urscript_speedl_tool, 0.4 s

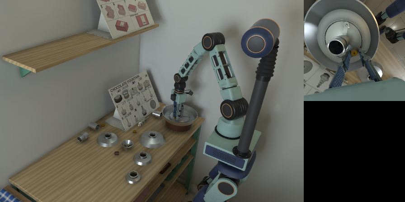R 226 1010 1584, 0 100 0, 46 0 -89, 33. Base. Camera 1897, 3 50 87, 100 -6 0

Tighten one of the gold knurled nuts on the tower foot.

speedl(in_tool([0.000, 0.000, -0.018, 0.01, -0.01, -0.88]), a=5)
rq_move(194)
set_base([0.000, 0.000, 0.000])
